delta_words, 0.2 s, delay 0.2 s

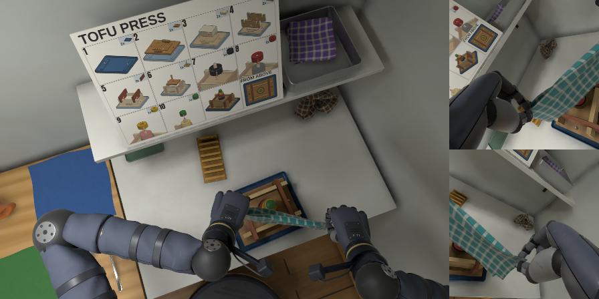R 259 842 76, -1 99 10, -3 -10 99, 0, tips 16 40 123, 16 54 124, 7 46 63, -10 43 56, -22 42 51. L 38 842 104, 3 99 10, -35 10 -93, 0, tips 15 -40 123, 17 -54 124, 7 -45 63, -10 -43 56, -22 -42 51. Base. Camera 1180, 1 96 30, 100 -1 0

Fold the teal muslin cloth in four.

R left 3 away 1 tipaway 0 open 1t501509497i501492497m500499500r500500500l500500501 L left 3 tipaway 0t501491497i501508497m500501501r500500500l501501501 B500500602
